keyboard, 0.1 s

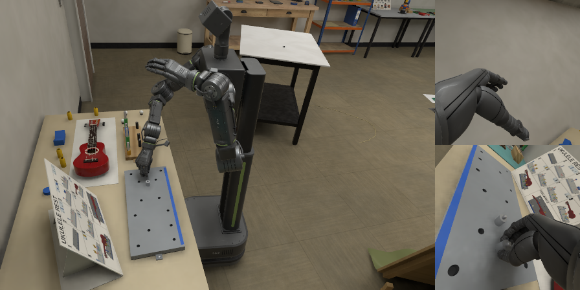R -246 980 1097, -2 100 -2, -25 -2 -97, 13, tips 12 27 104, 20 53 105, 5 52 105, -9 36 47, -18 35 43. L -143 412 947, -65 53 55, 66 75 6, 81, tips 13 10 103, 18 -89 104, 3 -90 105, -11 -90 102, -24 -88 86. Base. Camera 1844, 5 58 81, 100 -9 0

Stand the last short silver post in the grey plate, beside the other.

R> f1 x12
